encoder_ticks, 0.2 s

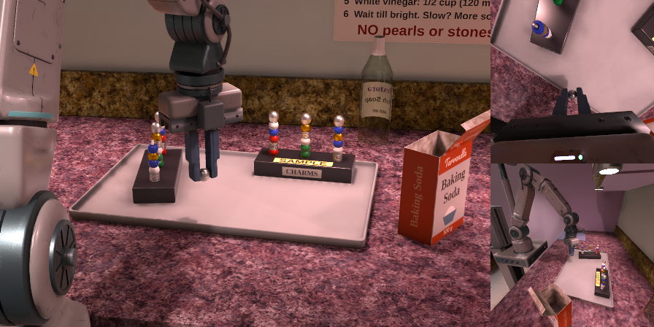R joints -5 22 -20 114 10 46 -57, 495 -89 84, -1 0 -100, 59 -81 0, 16. Torso joints 544. Base. Camera -440 -298 494, 91 14 -39, 15 -99 -1
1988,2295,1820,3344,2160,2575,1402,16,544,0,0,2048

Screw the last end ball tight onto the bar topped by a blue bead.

2014,2285,1881,3319,2122,2600,1170,10,543,0,0,2048
